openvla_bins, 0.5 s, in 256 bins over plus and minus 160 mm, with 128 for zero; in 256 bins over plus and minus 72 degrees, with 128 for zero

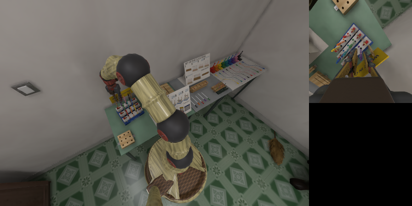R -311 -27 900, 1 57 82, -99 -9 7, 21. Camera 969, 0 -57 -82

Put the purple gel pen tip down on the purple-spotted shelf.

128 113 106 128 128 128 40
